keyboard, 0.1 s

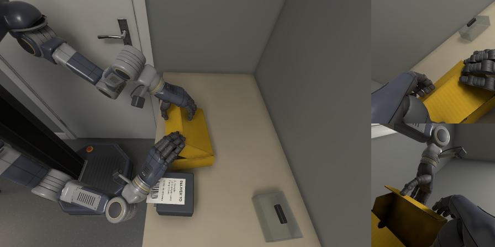R -18 486 263, 73 26 63, 7 -95 31, 84, tips 15 -3 125, 21 97 126, 4 95 126, -13 98 122, -27 97 106. L -13 457 367, 5 100 1, -100 5 -2, 67, tips 15 -6 124, 21 -88 125, 4 -88 125, -13 -87 122, -27 -89 109. Base. Camera 615, 3 80 60, 100 -3 0

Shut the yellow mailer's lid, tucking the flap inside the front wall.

R> z5 middle 0 1 0 L> d1 f3 s6 q2 l3 x13
